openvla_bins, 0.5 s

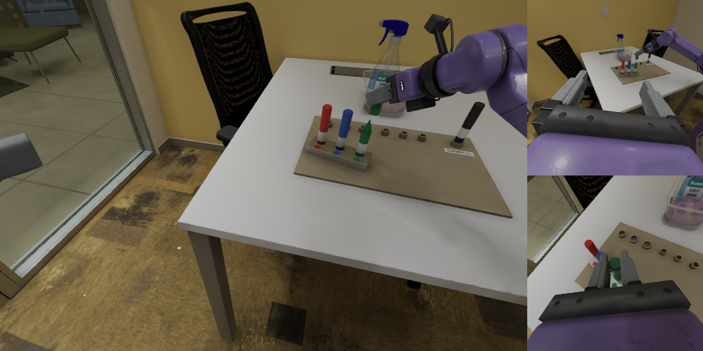R 250 -171 550, -30 -5 95, 93 -24 28, 22. L -227 -44 210, 61 -45 65, 76 55 -34, 94. Base. Camera 1126, 0 -76 -65

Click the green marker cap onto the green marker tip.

127 131 130 128 127 127 0 128 128 128 128 128 128 255 128 128 128
